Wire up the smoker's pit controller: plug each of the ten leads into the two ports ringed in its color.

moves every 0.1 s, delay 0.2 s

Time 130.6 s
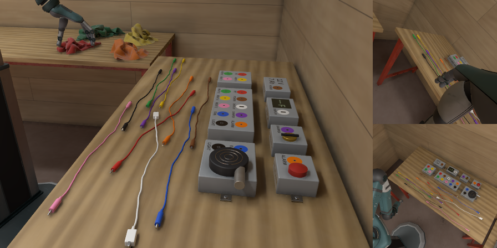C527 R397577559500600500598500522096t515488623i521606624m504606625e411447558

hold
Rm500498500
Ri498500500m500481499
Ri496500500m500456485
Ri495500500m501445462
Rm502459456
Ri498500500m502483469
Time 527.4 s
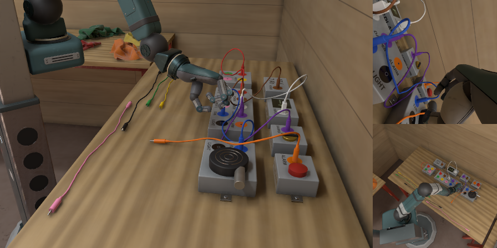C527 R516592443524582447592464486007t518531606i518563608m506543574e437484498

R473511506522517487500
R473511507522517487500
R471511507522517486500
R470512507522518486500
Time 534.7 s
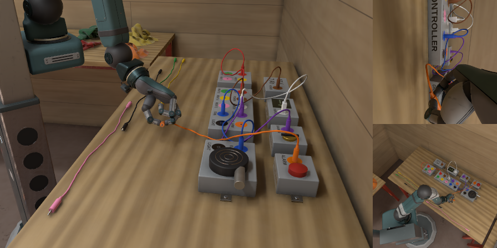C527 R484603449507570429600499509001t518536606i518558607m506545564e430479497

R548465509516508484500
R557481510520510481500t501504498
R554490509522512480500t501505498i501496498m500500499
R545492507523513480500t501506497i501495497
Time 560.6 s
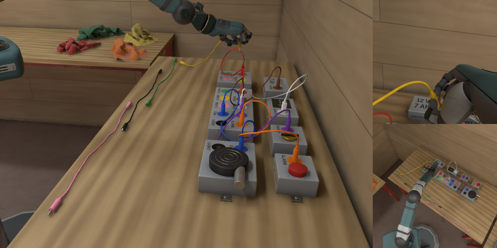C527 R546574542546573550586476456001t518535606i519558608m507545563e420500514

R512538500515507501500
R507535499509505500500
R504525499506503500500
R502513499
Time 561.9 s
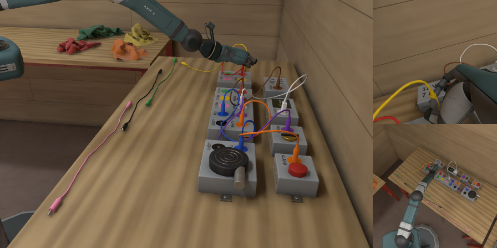C527 R552594547551557564579497439001t518535606i519558608m507545563e428521517

R499512501
R500508500
R500505500
R500505500
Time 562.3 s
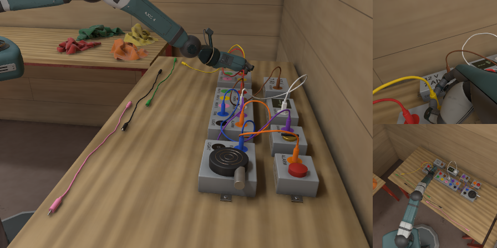C527 R551600550550557566580500440001t518536606i519558608m507545563e428525518

R500505500
R500504500
R500503500
hold
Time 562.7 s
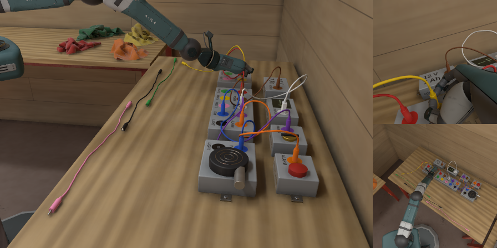C527 R551602550550557566580500440001t518536606i519558608m507545563e429527518

hold
hold
hold
hold
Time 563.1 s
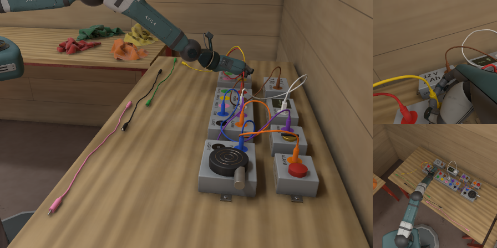C527 R551603550550557566580500440001t519536606i520558608m507545563e429527518

hold
R499503500t502510495i501490494
R499504500t502513493i502487492
R499506500t502514493
R499507501
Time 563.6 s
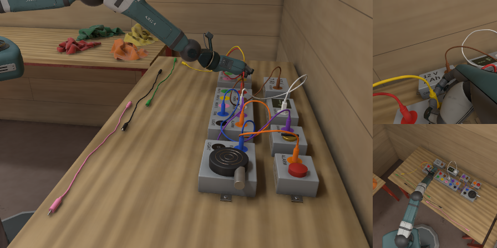C527 R551603550550556566580500440001t519536606i519558608m507545563e429527518

R499507501
R498506501
R499506501t500513493
R499506502
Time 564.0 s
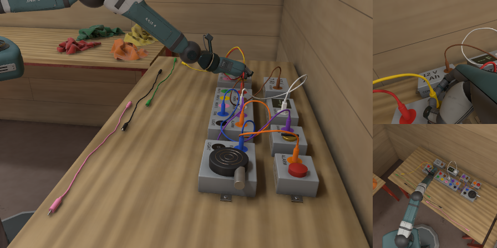C527 R551605550550556566580500440000t520536606i518558608m507545563e429528518

R498506501
R497506501
R498506500
hold
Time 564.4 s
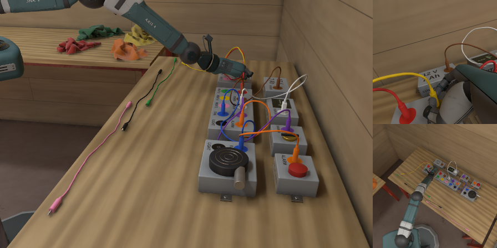C527 R551605550550556566580500440000t521537606i518559608m507545563e429529518

R499507500
hold
hold
R499504500t499512494i503485490
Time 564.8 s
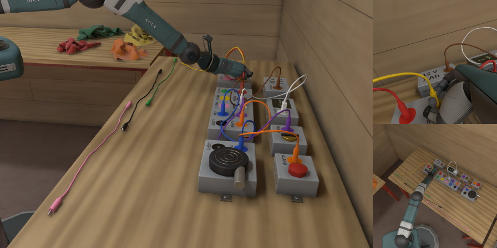C527 R551605550550556566580499440000t521537606i518559608m507545563e429529518

R499501500t499509496i502488493
Rt500503499i501496498
R499501500t500499500i500501500
Rt500496501i500503500
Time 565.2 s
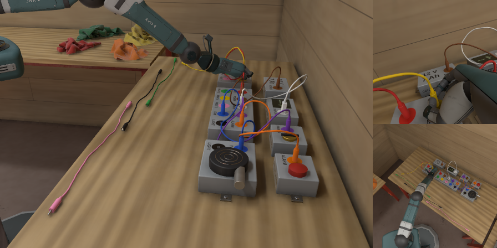C527 R551605550550557566580500440000t521537606i518559608m507545563e429529518

Rt500495501i499505500
Rt498493502i499506500m500499505
Rt498495500i500504499m500499506
Rt498498499m500500506
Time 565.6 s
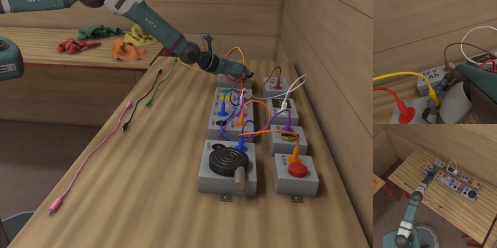C527 R551605550550557566580500440006t521533607i518563608m507545563e429528518

Rm499500506
R500499500t499500499m499500505
R500497500i500499500
Rm500500502
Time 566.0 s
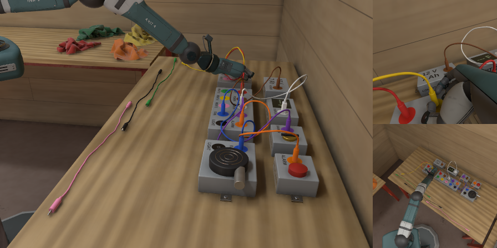C527 R551605550550557566580500439010t518529606i518566607m506544571e429528518

hold
hold
R501497500501501499500
R501494499503501497500
R501491499504502496500
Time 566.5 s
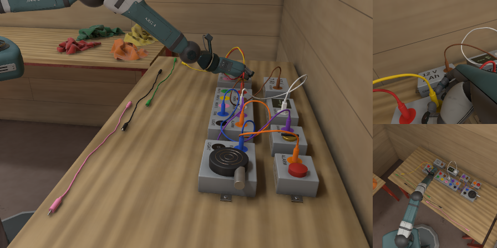C527 R551605550550557566580500439010t518529606i518565607m506544574e429528518

R502489499505502496500
R502490499504502496500
R501493499503501497500
hold
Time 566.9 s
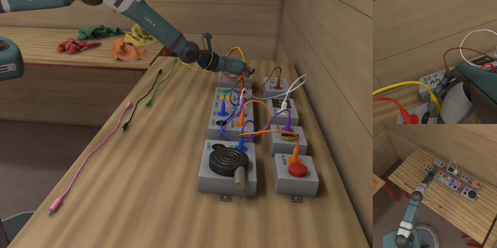C527 R552601549554550567578500438010t518529606i518565607m506544574e429527518

hold
hold
Rt500504500i500495500
hold
Ri500495500
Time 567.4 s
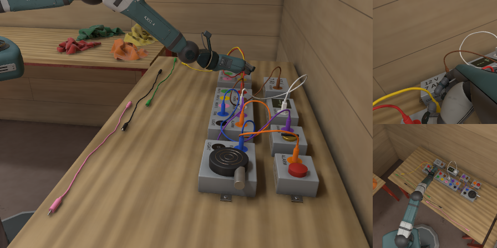C527 R552599549556547568578500437010t518529606i518565607m506544574e429526518

Rt500502500i501495500
Rt500502500i501495500
Rt500498500i501495500
Rt499497500i500495500
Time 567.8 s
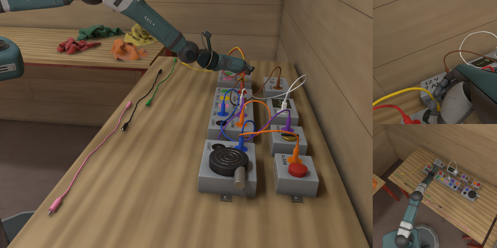C527 R552599549556547568578499437003t518533606i518559608m506544574e429526518

Rt500497500i500495500
Rt500502500i500499499
Rt501508498i501496497m500500498
Rt501513495i502492494m500500497
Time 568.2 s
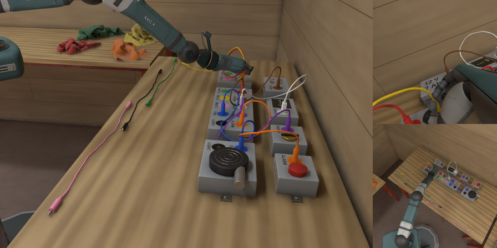C527 R552599549556547568578499437002t517532606i519553608m506544574e429526518

Rt501514493i502489493m500500497
R500501500t502514492i503488492m500500497
R500503501t502514492i503487492m500500497
R500505502m500500497
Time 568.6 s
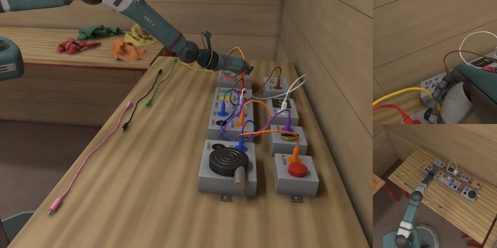C527 R552599549556547568578499437000t518535606i519553607m506544571e429526518

R500507502t501515492m500500497
R499508501m500500497
R499509500
R499510500m500500497
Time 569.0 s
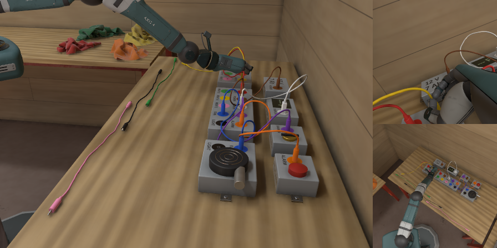C527 R552599550556547568578499437000t519535606i519552607m506544568e429527518

R499510501
R498510501
R498511501m500501498
R498511500
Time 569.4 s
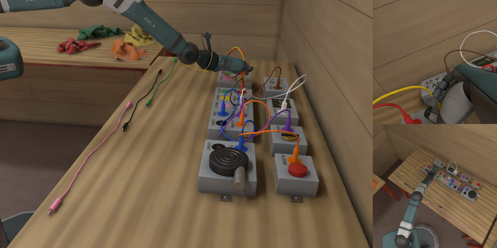C527 R552600550556546568578499437000t519537605i519552608m506544564e429528518

R498509500
hold
hold
R499510500
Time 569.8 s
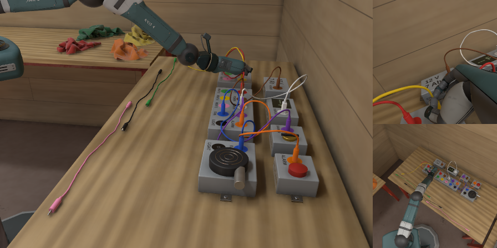C527 R552601550556546568578499437000t519537605i519552608m506545562e429528518

hold
hold
R498511500
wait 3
R499507500
R499503500
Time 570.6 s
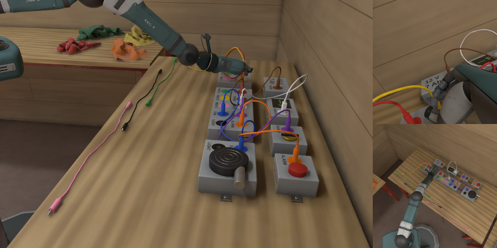C527 R552601550556546568578499437000t519537605i519552607m506545562e429528518

R499502500t500508496i502493495m500500502
Rt500499500i500504499m500499507
Rt499492501i498512500m500497509
R500501500t498491502i495513500m500499508
